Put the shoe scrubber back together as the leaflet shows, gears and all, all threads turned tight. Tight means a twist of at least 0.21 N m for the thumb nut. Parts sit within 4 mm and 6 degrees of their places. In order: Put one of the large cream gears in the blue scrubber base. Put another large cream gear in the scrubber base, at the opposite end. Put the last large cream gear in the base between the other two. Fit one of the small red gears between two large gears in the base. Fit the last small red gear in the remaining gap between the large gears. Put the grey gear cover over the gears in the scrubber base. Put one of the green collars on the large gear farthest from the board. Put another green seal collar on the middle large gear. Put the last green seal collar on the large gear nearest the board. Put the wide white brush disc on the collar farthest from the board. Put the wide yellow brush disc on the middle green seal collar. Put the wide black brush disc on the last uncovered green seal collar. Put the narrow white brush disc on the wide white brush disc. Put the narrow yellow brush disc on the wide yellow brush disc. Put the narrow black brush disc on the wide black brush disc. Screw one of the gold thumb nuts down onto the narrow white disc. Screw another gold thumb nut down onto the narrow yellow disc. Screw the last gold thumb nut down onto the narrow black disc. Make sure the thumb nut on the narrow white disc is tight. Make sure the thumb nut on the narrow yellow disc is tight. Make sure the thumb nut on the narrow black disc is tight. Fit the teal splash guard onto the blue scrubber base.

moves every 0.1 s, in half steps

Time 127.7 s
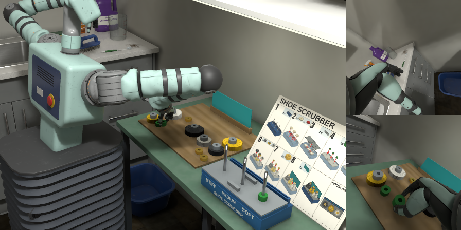C527 R501700633478596519567500575012t513521604i513555605m505537558e536621557 L413631732500600500480500402081t513510603i518411604m503410605e337606693

R549402451500504500500m500500497e486412409
R557404442500504500500e474416390
R560408437500504500500
R561416431500504500500m500500498
R561426421500504502500
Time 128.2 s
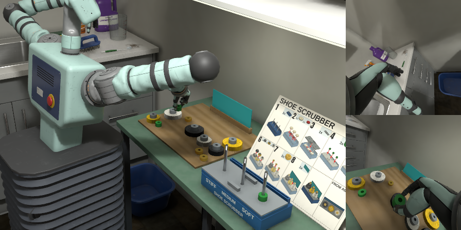C527 R516675617479596521569499572011t513521604i514555605m505537555e527602526 L413631731500600500480500402081t513510603i518411604m503410605e337606693

R560438408500506502500
R559452400500506500500m500501498
R558464396498504500500
R555474391498504500500
R554484387498504500500
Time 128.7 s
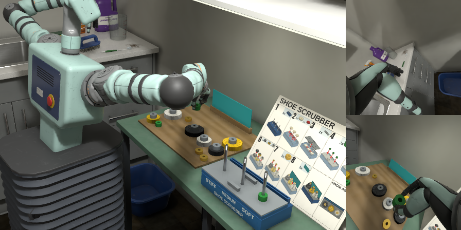C527 R532664590480595522573499569012t513521604i514555605m505538553e506609493 L413630731500600500480500402081t513510603i518411604m503410605e337606693

R552492384498504500500e422550435
R551496384498504500500e429548451
R551498384498504500500e438544463
R551498384498504500500e448540473
R551498384500506502500e462528484
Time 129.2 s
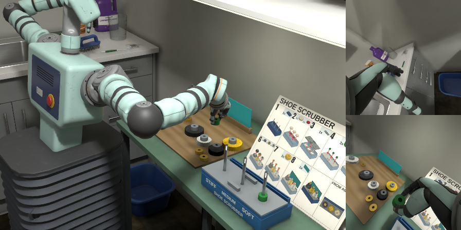C527 R547663559481596523575499566012t513521604i514555605m505538553e487622480 L413630731500600500480500402081t513510603i518411604m503410605e337606693

R549500383e471508490
R549500383498504500500e481498494
R551498384496506499500e491500496
R547500389498506500500e502504500
R538506404e507504504
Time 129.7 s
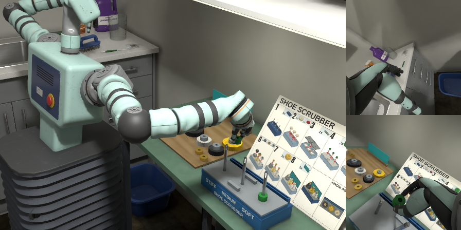C527 R560663528481595524578500562012t513521604i514555605m505538553e483624479 L413630731500600500480500402081t513510603i518411604m503410605e337605693

R526518434e509506504
R516524464496502499500t502515496
R505514485
hold
hold
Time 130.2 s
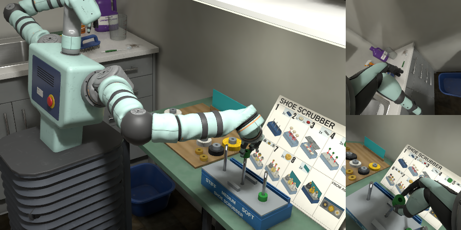C527 R565668519482595523579500562012t513522604i514555605m505538553e484625479 L413630731500600500480500402081t513510603i518411604m503410605e338606693

hold
hold
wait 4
R498496502
hold
hold
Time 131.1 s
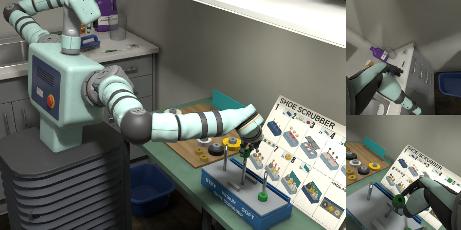C527 R565667519482596523579500562012t513522604i514555605m505538553e484625479 L413630731500600500480500402081t513510603i518411604m503410605e338606694

hold
hold
R498502500
R500506500
R500508500
R500510500
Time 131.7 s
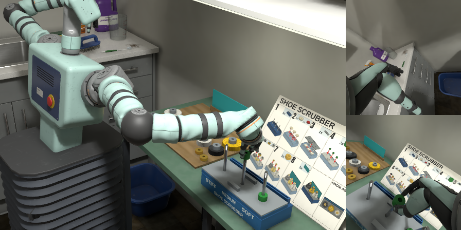C527 R565670519482596523579500562012t513522604i514555605m505538553e485626479 L413630731500600500480500402081t513510603i518411604m503410605e338606694

R498518498
R496532497
R498550500
R498564500e507508504
R498570500e509510504
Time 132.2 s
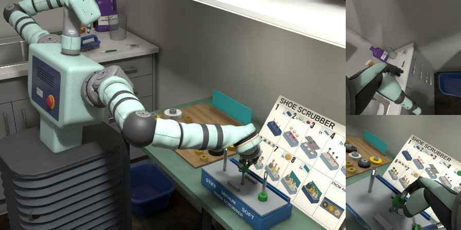C527 R565683519481596523579501562012t513522604i514555605m505538553e486627480 L413631731500600500480500402081t513510603i518411604m503410605e338607694

R498566500
R498548500
R496530497500500498500
R496512497e513468505
R498506500e527436510
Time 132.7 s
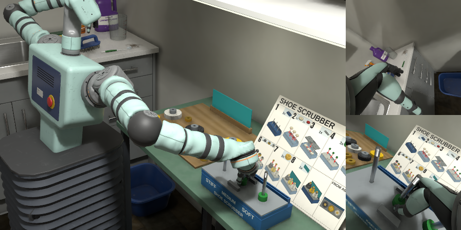C527 R565694519482596523579500562012t513522604i513555605m505538553e489627481 L413630731500600500480500402081t513510603i518411604m503410605e338607694

R498504502e522452511
R498500500e507484504
Re500502500
hold
hold
hold
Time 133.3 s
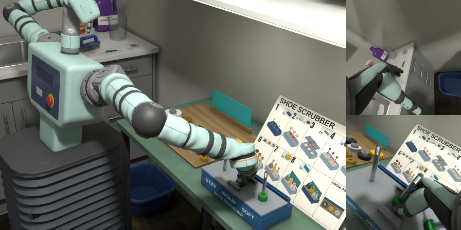C527 R565694519482596523579500562012t513522604i514555605m505538553e491622482 L413631731500600500480500402081t513510603i518411604m503410605e337605693

Rt501507498i501493498
Rt500501500i500500501
Rt500499500i500501500
Rt500499500i500502500
Rt500498500i500502499
R498492500t500497500i500502500
R498472500t500496500i500503500
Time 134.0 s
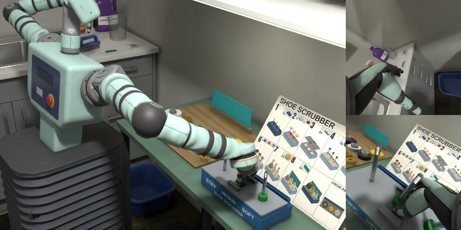C527 R565694519482596523579500562016t513519604i513558605m505538553e491622482 L413630731500600500480500402081t513510603i518411604m503410605e337605693

R498448500t500497500i500504500m500499503
R498416502m500500505
R494394507m500500505
R488398536t499500500i499501500m500500505
R481418572m500500505
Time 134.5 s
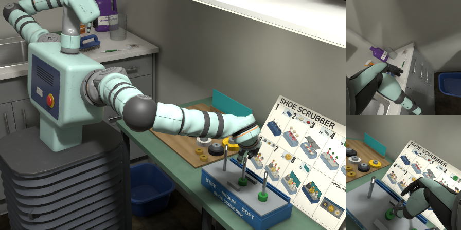C527 R564672522482596523579500562021t513516604i513562605m505537558e486615480 L413630731500600500480500402081t513510603i518411604m503410605e337605693

R475454599m500499504
R470484616e514486509
R469494622502498500500e526488513
R469496622m500500501e539484520
R465498621502498500500e546482526
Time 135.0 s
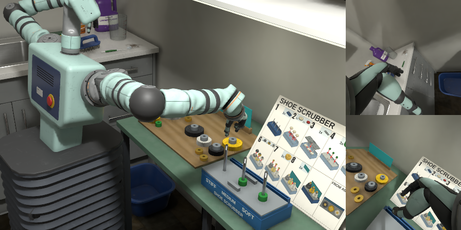C527 R557667554482596522578500562020t512516604i513562606m505536562e491610484 L413631731500600500480500402081t513510603i518411604m503410605e338606693

R461500621e554486534
R459506620502498500500
R453510617
R446514611
R441520608502498498500
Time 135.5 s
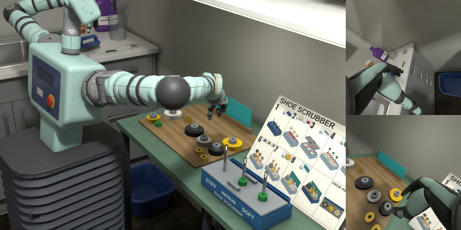C527 R545670586481596522578500563020t512516604i513562606m506536562e508608495 L413631731500600500480500402081t513510603i518411604m503410605e338606693

R436526603
R431532598e573508582
R426536593500500500500e572514599
R421540588500498500500e566522604
R418544583e560536615
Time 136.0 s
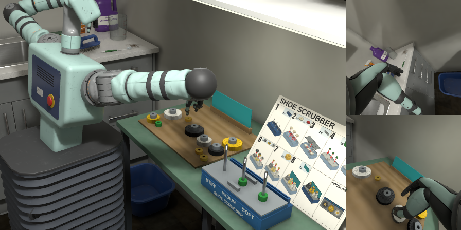C527 R525680614481596522576500565020t512516604i513562606m506536562e528612520 L413631731500600500480500402081t513510603i518411604m503410605e337606693

R416544581e550542623
R418544581
R418546579
R421544576502498500500
R429542565
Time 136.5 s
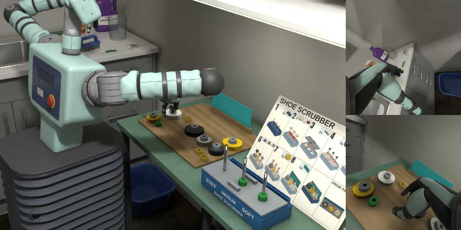C527 R503693637481596522576500565020t512516604i513562606m506536562e536626556 L413631731500600500480500402081t513510603i518411604m503410605e337606693

R452538543e488542577
R475534521
R491522504
R498510498
hold
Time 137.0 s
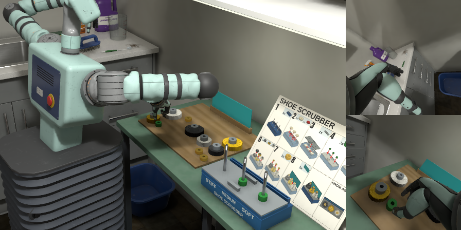C527 R496701643481596522576500565020t512516604i513562606m506536562e534634567 L413631731500600500480500402081t513510603i518411604m503410605e337606693

hold
hold
hold
hold
R501498494
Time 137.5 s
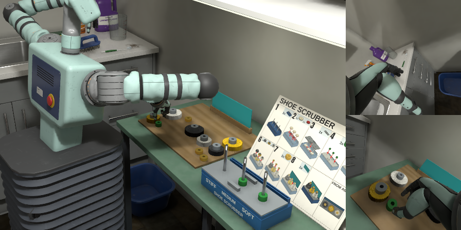C527 R496701643481596522576500565020t512516604i513562606m506536562e534634567 L413631731500600500480500402081t513510603i518411604m503410605e337606693

hold
hold
hold
R495514503
R490530510
R493536507500500498500
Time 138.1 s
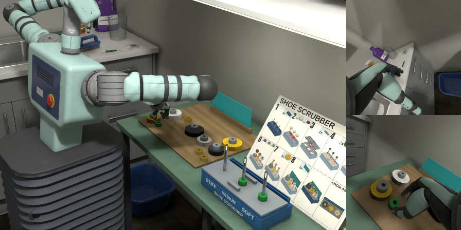C527 R495705644481596522576500565020t512516604i513562606m506536562e534637569 L413631731500600500480500402081t513510603i518411604m503410605e337606693

R496532501
R498520498500500500500
R500506498
hold
hold
Rt500502500i500496500
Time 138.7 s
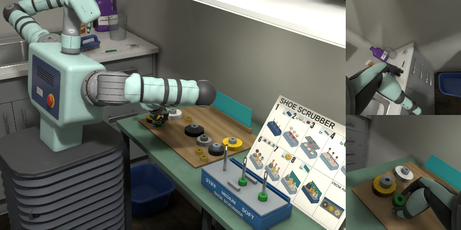C527 R495710645481596522576500565020t512516604i513562606m506536562e533641569 L413631731500600500480500402081t513510603i518411604m503410605e337606693

Rt500505500i500494500
Ri500494500
Rt500504500i500494500
Rt500504500i500494500
Rt500501500i500496499
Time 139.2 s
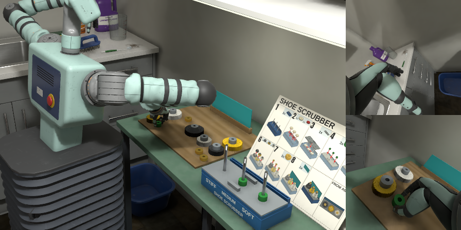C527 R495710645481596522576500565013t513520604i512556606m506536562e533641569 L413631731500600500480500402081t513510603i518411604m503410605e337606693

Rt501507498i502492497m500500498
Rt501513496i502487495m500500497
Rt501516496i502486496
R499494496m500500497
R501476494m500500497e504476499
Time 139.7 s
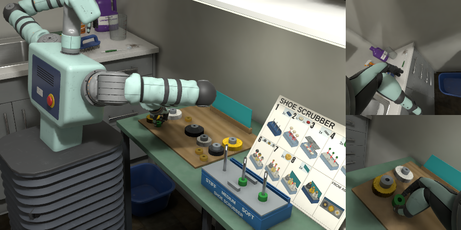C527 R494710645481596522576500565011t513522604i513555605m506536559e533641569 L413631731500600500480500402081t513510603i518411604m503410605e337606693

R508452489t501514496
R528434471m500500497
R551422451
R566424436
R572430427500502500500m500500498e497428387
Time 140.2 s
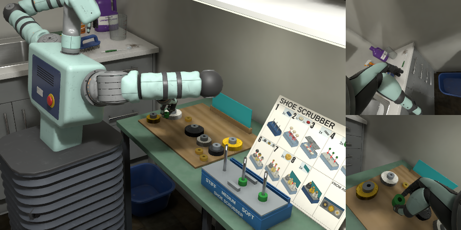C527 R505693635482596522576499565011t513522604i512555605m506537556e536625553 L413631731500600500480500402081t513510603i518411604m503410605e337606693

R577432426e483430382
R577432426
R575436424i503485495m500501498
R574438419498502500500
R571442413
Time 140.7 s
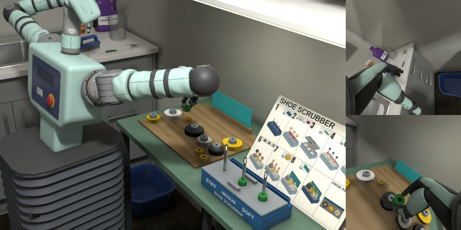C527 R526675615482596522577499564011t513522604i513555605m506537553e527610519 L413631731500600500480500402081t513510603i518411604m503410605e337606693

R566448405500502502500
R559456400
R555464393
R546472387498502500500
R540478384
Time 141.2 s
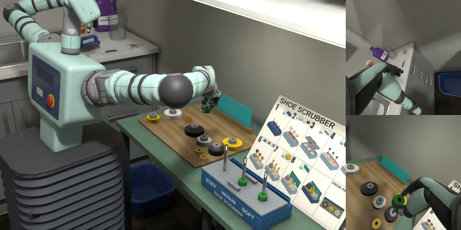C527 R542664586482596523578499563012t513522604i514555605m506538553e506607494 L413631731500600500480500402081t513510603i518411604m503410605e337606693

R533486380e420514443
R527494377e423522449
R523498378500502500500e428522461
R523498378e435522468
R520502384
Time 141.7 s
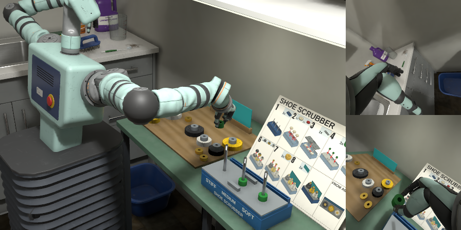C527 R550663553483596524578498562012t513522604i514555605m506538553e484612481 L413630731500600500480500402081t513510603i518411604m503410605e337606693

R517506397
R512518431
R505526464t502514496i501486495
R501516486
R499502496
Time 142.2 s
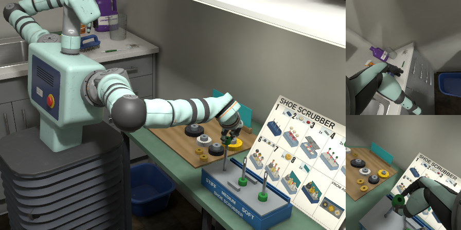C527 R553667537482596524578499562012t513521604i513554605m506538553e479616478 L413631731500600500480500402081t513510603i518411604m503410605e338606694

hold
hold
hold
hold
R498498502
hold
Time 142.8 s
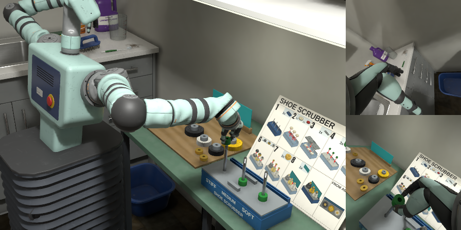C527 R552667538482596523578499562012t513521604i513554605m506538553e479615478 L413630731500600500480500402081t513510603i518411604m503410605e338606693

hold
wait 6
R500498498
R502500498
R500502500
R498504500
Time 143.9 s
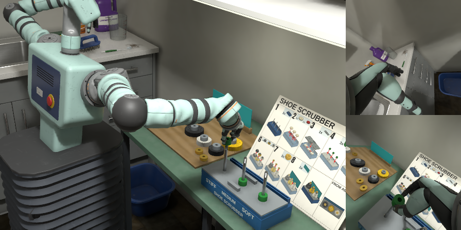C527 R553668538482596523578499562012t513521604i513554605m506538553e480615479 L413630731500600500480500402081t513510603i518411604m503410605e338606693

R498506500
R498508500
R498518500
R498532500
R498550500e508512500
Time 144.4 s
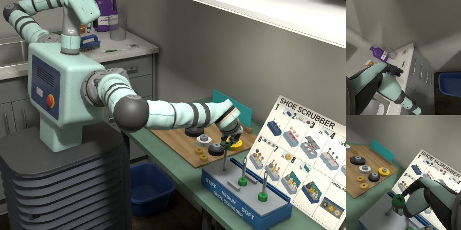C527 R553672538482596523578499562012t513521604i513554605m506538553e481616479 L413630731500600500480500402081t513510603i518411604m503410605e338606693

R498564498e518506504
R498568498e527496510
R498566498e527500510
R498550500e519506506
R498532500e515504505
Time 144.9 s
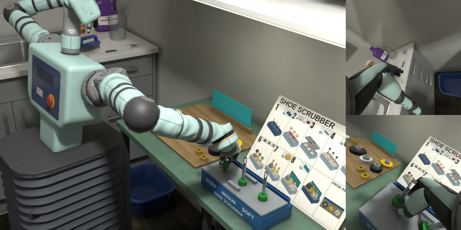C527 R553691538482596523578500562012t513521604i513554605m506538553e486617480 L413631731500600500480500402081t513510603i518411604m503410605e338606693

R498516498e506504501
R498506500
hold
R498498500
hold
hold
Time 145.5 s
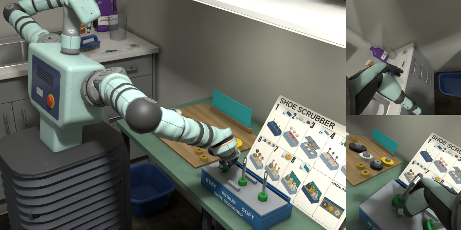C527 R553694538482596523578499562012t513521604i513554605m506538553e488618481 L413631731500600500480500402081t513510603i518411604m503410605e338606693

R498496500500502500500t500511497i502490497
Rt500504499i501497499
Rt500499500i500501500
Ri500501500
Rt500498500i499501500
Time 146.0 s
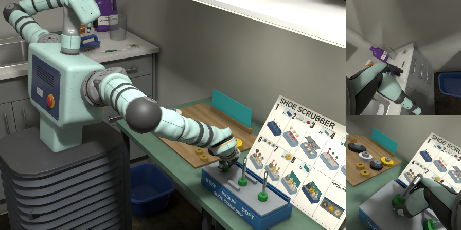C527 R553694538483596523579499561015t513520604i513557605m506538553e488618481 L413630731500600500480500402081t513510603i518411604m503410605e338606693

R498494498t500498500i500502500
R498474498t500494500i500506500m500500502
R498448500i500506500m500499505
R498416502t500497500i500505500
R496396509m500500505
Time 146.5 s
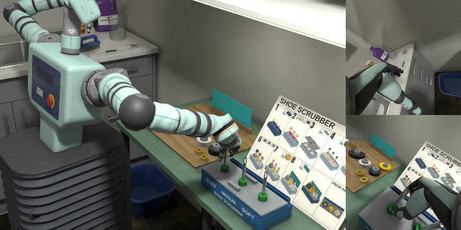C527 R553680538483596523579499561022t513515604i512563605m506537557e483615480 L413630731500600500480500402081t513510603i518411604m503410605e338606693

R490412547500498500500m499500505
R482444588e524480513
R479474612m500500503e547480522
R479490622e563480531
R476496624502498500500m500500501e575482542
